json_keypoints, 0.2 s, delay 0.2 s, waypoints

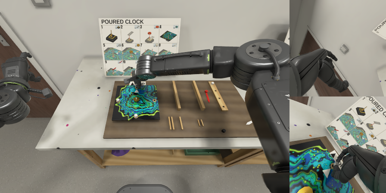R 574 39 53, 0 0 -100, 94 35 0, 3, tips 16 27 90, 16 49 92, 5 38 53, -8 35 47, -19 35 42. L 506 406 216, 77 27 -57, -54 -20 -82, 45, tips 13 0 102, 13 -79 103, 5 -37 62, -8 -34 55, -18 -33 51. Base. Head 0 50. Camera 130 2 499, 64 0 -77, 0 -100 0
{"right": {"points": [573.6, 38.6, 172.9, 562.7, 34.6, 52.9, 584.7, 42.8, 52.9], "thumb": [15.7, 27.4, 89.8], "index": [16.5, 48.9, 92.2], "middle": [5.3, 38.0, 52.6], "ring": [-8.2, 35.4, 46.8], "little": [-18.6, 35.4, 42.5]}, "left": {"points": [413.1, 373.1, 284.2, 488.3, 399.8, 188.8, 523.3, 412.5, 242.2], "thumb": [12.9, 0.1, 101.7], "index": [13.1, -78.7, 103.0], "middle": [5.2, -36.6, 62.2], "ring": [-8.2, -33.9, 55.4], "little": [-18.2, -33.0, 50.6]}, "base": [0.0, 0.0, 0.000], "head": [-0.001, 0.873]}

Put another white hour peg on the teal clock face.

{"right": {"points": [573.0, 39.6, 164.9, 564.3, 35.2, 44.8, 583.0, 42.2, 44.9], "thumb": [16.6, 34.5, 86.8], "index": [17.3, 40.2, 87.6], "middle": [5.3, 37.0, 54.1], "ring": [-8.3, 35.1, 47.1], "little": [-18.1, 34.4, 43.4]}, "left": {"points": [413.6, 372.7, 284.7, 488.4, 399.4, 189.1, 523.5, 412.1, 242.0], "thumb": [13.5, -0.7, 101.8], "index": [14.2, -78.3, 102.9], "middle": [5.2, -36.4, 62.8], "ring": [-8.3, -33.7, 55.7], "little": [-18.0, -32.7, 50.3]}, "base": [-0.5, 0.9, 0.000], "head": [0.007, 0.857]}
